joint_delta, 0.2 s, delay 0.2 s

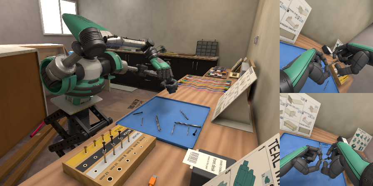R joints 143 -1 -103 82 87 -87 106, 544 114 191, 12 7 -99, 91 -40 8, 12, tips 18 28 106, 17 66 108, 7 43 74, -10 40 66, -21 39 59. L joints 64 70 -50 110 151 -30 13, 547 116 162, -17 -98 -10, -99 17 0, 0, tips 18 -37 107, 20 -53 108, 6 -44 64, -10 -42 58, -22 -41 52. Torso joints 135. Base. Camera 862 -737 426, -46 83 -32, 87 49 4

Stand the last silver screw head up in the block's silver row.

R500500500502498501503497t500503500i500497500m500500499r500500500l500500499 L500500500500500500500501t500496498i501505497m500500500r500500500l500500500 B500500500
